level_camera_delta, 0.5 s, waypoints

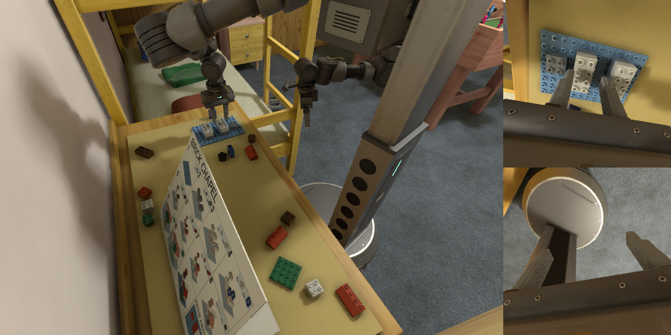R 234 644 931, 18 98 0, 14 -2 99, 110. L -129 584 828, 0 100 -1, -90 0 -44, 38. Base. Camera 665, -1 72 69, 100 1 0

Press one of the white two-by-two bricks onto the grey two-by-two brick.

R500500499500500500500 L405482324500504500506 B500500500
